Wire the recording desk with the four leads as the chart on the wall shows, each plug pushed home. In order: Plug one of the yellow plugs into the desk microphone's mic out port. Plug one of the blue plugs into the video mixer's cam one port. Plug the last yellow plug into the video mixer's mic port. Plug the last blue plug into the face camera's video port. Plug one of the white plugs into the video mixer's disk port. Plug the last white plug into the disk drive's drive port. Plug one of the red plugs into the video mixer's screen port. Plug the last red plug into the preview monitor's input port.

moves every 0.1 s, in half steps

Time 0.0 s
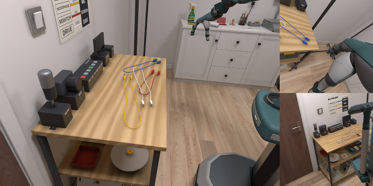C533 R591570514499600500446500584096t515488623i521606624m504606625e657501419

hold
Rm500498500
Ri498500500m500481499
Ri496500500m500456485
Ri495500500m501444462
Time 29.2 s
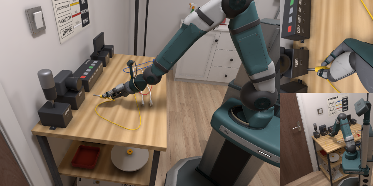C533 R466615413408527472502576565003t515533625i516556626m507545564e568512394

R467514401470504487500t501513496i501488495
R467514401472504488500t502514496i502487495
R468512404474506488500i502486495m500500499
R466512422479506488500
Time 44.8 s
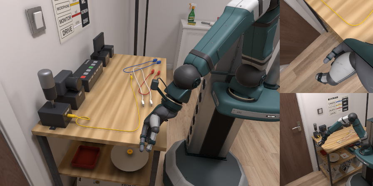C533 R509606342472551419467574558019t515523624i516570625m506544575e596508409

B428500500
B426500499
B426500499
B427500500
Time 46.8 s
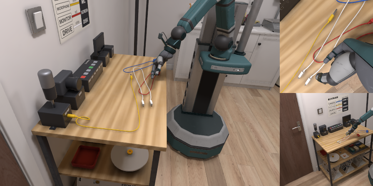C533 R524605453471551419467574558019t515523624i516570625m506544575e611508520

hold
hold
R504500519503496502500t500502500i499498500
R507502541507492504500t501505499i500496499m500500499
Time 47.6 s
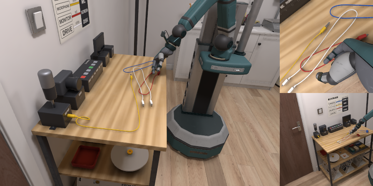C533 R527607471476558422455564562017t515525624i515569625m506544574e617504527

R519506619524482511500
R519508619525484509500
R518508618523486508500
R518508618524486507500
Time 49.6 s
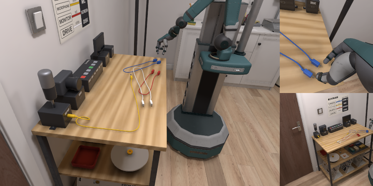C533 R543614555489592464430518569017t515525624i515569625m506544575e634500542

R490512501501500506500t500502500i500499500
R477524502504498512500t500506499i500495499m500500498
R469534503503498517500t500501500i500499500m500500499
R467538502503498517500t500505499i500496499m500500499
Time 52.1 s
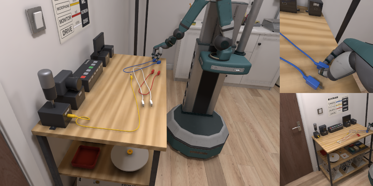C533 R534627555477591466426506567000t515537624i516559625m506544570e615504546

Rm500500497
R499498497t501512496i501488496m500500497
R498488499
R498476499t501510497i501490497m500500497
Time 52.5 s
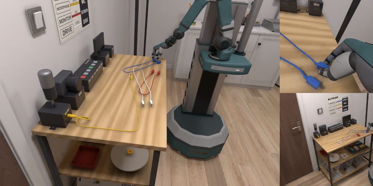C533 R534626554477591466426507567000t515537624i516559625m507544567e616504545

R500466500t501506498i501494498m500500497
R500462500t501505499i501495499
R500466500i501495498m500501499
R500474500
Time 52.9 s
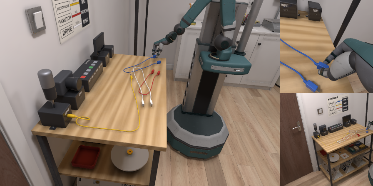C533 R534619554477591466426506567000t515536624i516559626m507544564e623502544

R500486500m500500501
hold
hold
hold
hold
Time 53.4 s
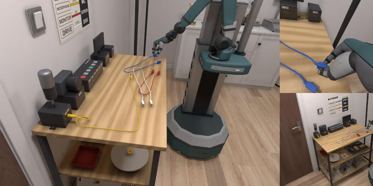C533 R534617554477591466426506567000t515536624i516559625m507544565e625502543

R494500498506490494500
R491500496513478487500
R484500494519466479500
R481498492522458474500
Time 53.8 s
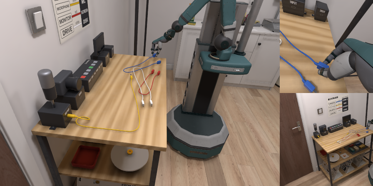C533 R533618554490595472418508557000t515536624i516559625m507544565e623502544

R478498493524450471500
R479500491523446470500
R479502491523444470500
R479502491520442470500
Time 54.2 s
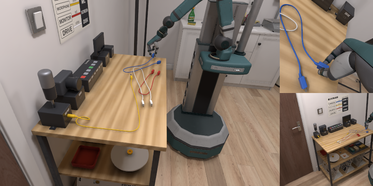C533 R529618553519598490405521524000t515536624i516559625m507544565e615504544

R481502489517440471500
R481502489516440472500
R482502488513440473500
R482502488511440473500
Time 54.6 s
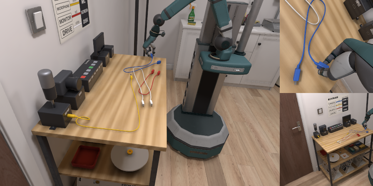C533 R526618552538591514409540486000t515536624i516559625m507544565e604508544

R482504491508438474500
R484504492505438474500
R485504490503438473500
R487502491501438474500
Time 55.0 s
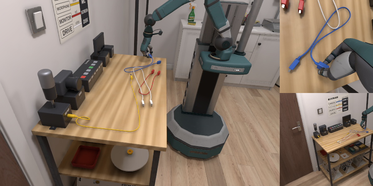C533 R523618551543582537434557451000t515536624i516559625m507544565e594514543

R486502493498438474500
R487502494495436475500
R487504494493438474500t501506498
R487502494491438474500
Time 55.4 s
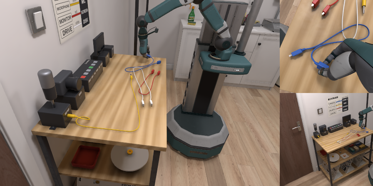C533 R520619551536576554475564427000t515536624i516559625m507544565e584521542

R487502494489440473500
R487502494486440474500t501507498i501493498
R486502496482440473500t501506498i501494498
R486500496480440472500
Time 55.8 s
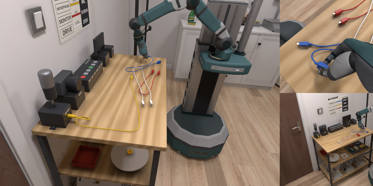C533 R517619550524576560521556420000t516537624i516560625m507544565e576529541

R488500497477442473500t501507498i501493498m500500499
R488500497475444473500t501508497i501491497
R486500496473446472500t501510497i501490497m500501498
R485502497468448472500t501511497i502489497
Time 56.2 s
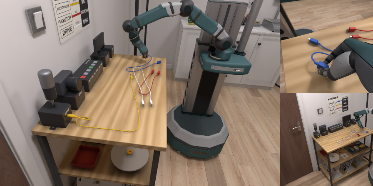C533 R513619549516583553563533429000t516537624i516559625m507544564e569539540

R485502497467450473500t501512496i502488496
R485502497466456475500
R488516497475468481500
R492530497483480486500i502488496
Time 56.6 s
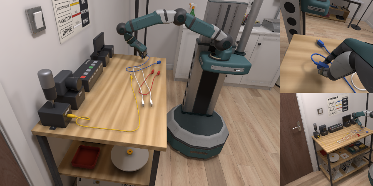C533 R510620549517591538586505449000t516537624i516559625m507545563e562552540

R497536498490490493500t501510497i502490497
R499532497t501506498i501494498
R501520498500500500500t500502499i500498499
Rt500499500i499501500
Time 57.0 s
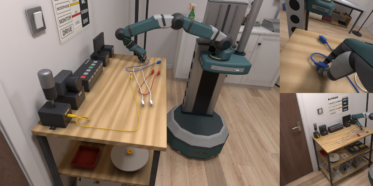C533 R510627548518592535588500453001t516537624i516560625m507545563e560557540

Rt500497500i499503500
Rt500495500i500505500
Rt500488500i500510500m500498503
Rt500490500i500507500m500499503
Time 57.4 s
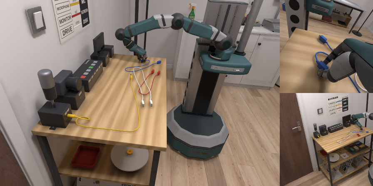C533 R510627548518592535588500453009t515531624i516565625m507545563e560557540

Rt500493500i500504500m500499507
Rt500498500m500500506
Rm499500506
R500496500m499500505
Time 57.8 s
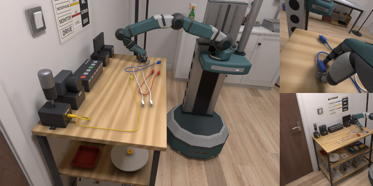C533 R510627548518592535588500453017t515525624i516569625m507544571e560557540

R498480496m500500502
R493460493499498504500m500500502
R481440492501498517500
R471432493500500529500
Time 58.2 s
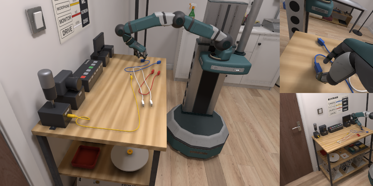C533 R508619547513593535589505454017t515525624i516569625m506543574e562553539

R472440496500500529500
R478458497498498521500
R487478498499498512500
hold
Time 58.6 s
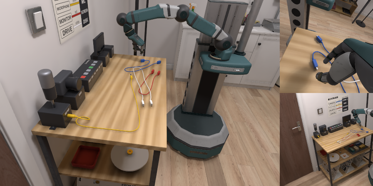C533 R503610546498594535587519454017t515525624i516569625m506543574e565545539

hold
hold
R504502501507512504500
R506502502513524509500
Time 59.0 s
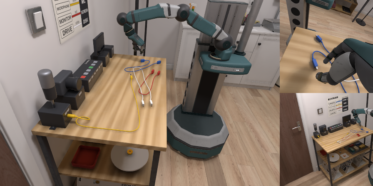C533 R503610546498593537585521452017t515525624i516569625m506543574e566544539

R509502504519536515500
R511504505523548520500
R514506507525558524500
R513506509524566526500
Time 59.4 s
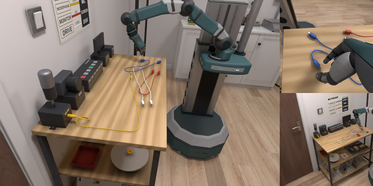C533 R505611548501586552561541432017t515525624i516569625m506543574e571536539

R512504511521568526500
R511504512519568525500
R513504513515570524500
R513504513512570525500
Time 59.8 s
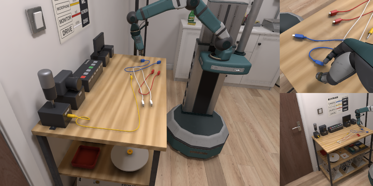C533 R508612550515579560513559420017t515525624i516569625m506543574e578527541

R511502512509570526500
R510502514508572524500
R512502515505574525500
R513502513502572526500
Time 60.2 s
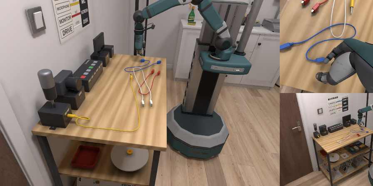C533 R511613553531580552461561431017t515525624i516569625m506543574e585520543

R513500513498572525500
R514502514496572524500
R514502514493572524500
R514502514491570525500
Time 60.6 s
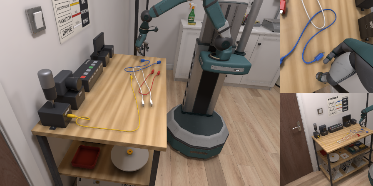C533 R514613555539587531421549462017t515525624i516569625m506543574e594514545

R516500516489570527500
R516502516487570527500
R518502517484570528500
R519502515482568527500
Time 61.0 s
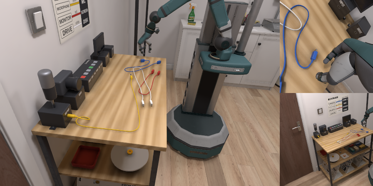C533 R517614557529596503405529505017t515525624i516569625m506543574e604509546

R521502516479568527500
R521504516477566528500
R522504517474564531500
R522506517472564532500
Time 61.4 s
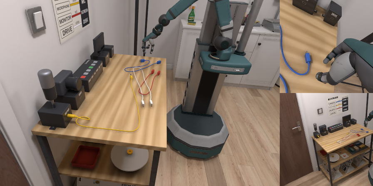C533 R521615559504597478413514547017t515525624i516569625m506543574e613505546

R523506516469562532500
R523506516469558532500
R522506514470552530500
R518508512472544527500
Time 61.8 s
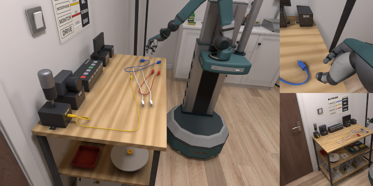C533 R524616561468587462438511577017t515525624i516569625m506543574e618503546

R513506509478532522500
R510504507486520514500
R505502503491510506500
R501500503497504501500
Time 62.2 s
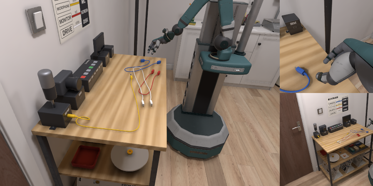C533 R526616562452578459450514586017t515525624i516569625m506543574e619503546

hold
hold
R500500500 B501500500
B509500501
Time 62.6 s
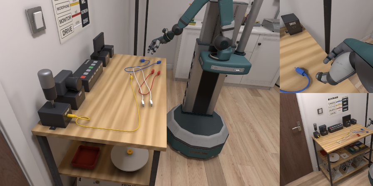C533 R525616562452578459451515586017t515525624i516569625m506543574e619503546

B522500502
B531500503
B530500503
B517500503
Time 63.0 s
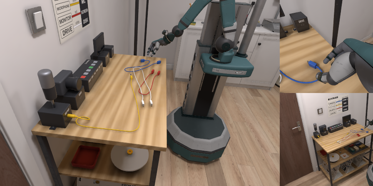C533 R524616551453578459450514585017t515525624i516569625m506543574e617503535

hold
hold
hold
hold
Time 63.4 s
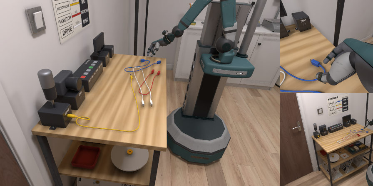C533 R524616549453578459450515585017t515525624i516569625m506543574e617503534

hold
R495506504502500511500t500502500i500498500
R487512506507500522500t500503500i500497500
R483518508509500530500t500502500
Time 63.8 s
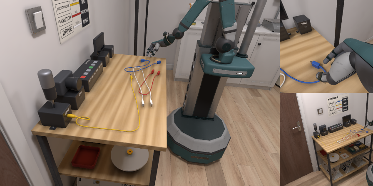C533 R522617550447575460449509585015t515526624i516568625m506543574e614504535

R482518509509502537500t500503499i500496499
R479520510509502540500t500499500i499500500
R479524510509502537500
R479528506507500529500t500499501
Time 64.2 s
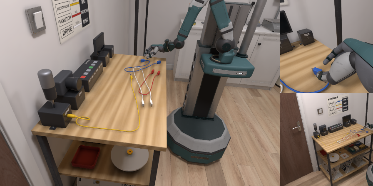C533 R517621552429561466450489586013t515527624i515567625m506543574e598511539

R481532499505498518500
R483530496
R488526497t500506500i500495500
R494514498
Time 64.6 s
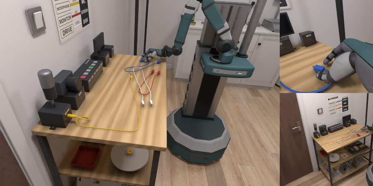C533 R514627552424556466450483585012t515528625i515567626m506543574e588519542

Rt500506500i501494500
R500502500500500500500t499505500i501494500
Rt499505500i501495500
R500500500t499505500i500494500
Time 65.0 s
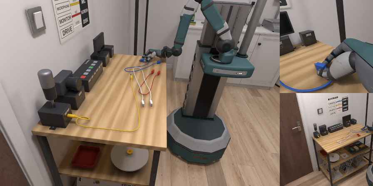C533 R513627552424556466450483585003t516534625i516560626m506543574e587519542

Rt499502499i500497499
Rt500506497i501493497m500500499
Rm500500497
Rt500505498i501495498
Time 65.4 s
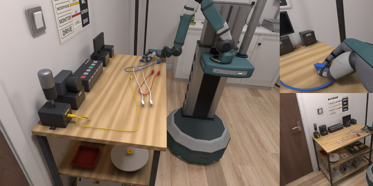C533 R513627552424556466450483585001t516535624i516558625m506544573e587519542

Ri500496499m500500497
R500498500t500505499m500500497
R498484499t500506499m500500497
R498468499497500501500m500500497
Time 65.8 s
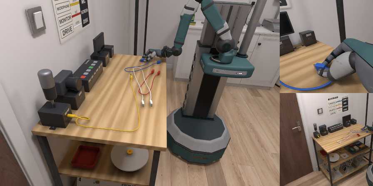C533 R513626552424556466450484585001t515535624i516558625m506544569e588518542

R498458496485504497500m500500497
R497458493470510494500i501495498m500500497
R495460489458514491500t501505498
R494466487452518489500
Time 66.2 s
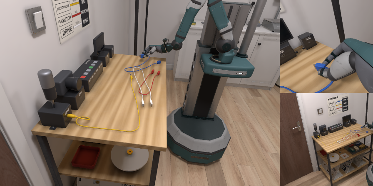C533 R512618550424551460455502589001t515535624i516559625m506544566e599511538

R493470488455518489500t502506498i501494498
R495474489461516491500t502507498i501493498m500501498
R496480492471514493500t502506499i501494499
R496486495480510494500t501505499i500495499
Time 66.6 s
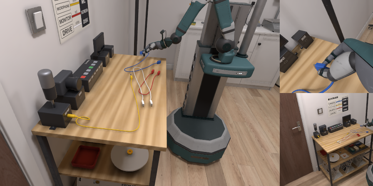C533 R511612548422544456467531589001t516535624i516558625m506545564e607507535

R498492496
Rm500500501
hold
hold
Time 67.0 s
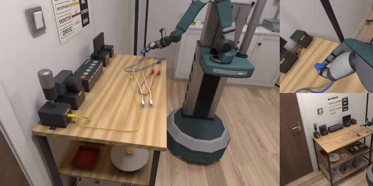C533 R511611547422543455469535588002t516535624i516559625m506545565e609506535

R489500483493500500500
R480498462484500502500
R465498441477500502500
R457496423470500502500
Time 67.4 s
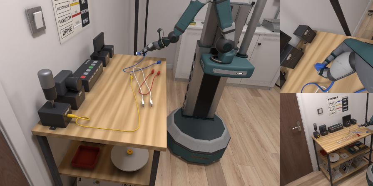C533 R506610538421537451469546583002t516535624i516559625m506545565e606507533

R451498412467502499500t502506498i501494498
R450500406465502498500t502507498i501493498m500500499
R448500405465502498500t502509497i501492497
R447502402466504497500t501510497i501490497m500500498
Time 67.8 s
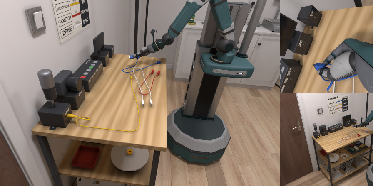C533 R494610519420524445472566570001t516536624i516558625m506545564e600509528

R449504401465504496500t502511496i502489496
R449506401466506494500t502512496i502488496
R449510401465508491500
R449512401465508491500
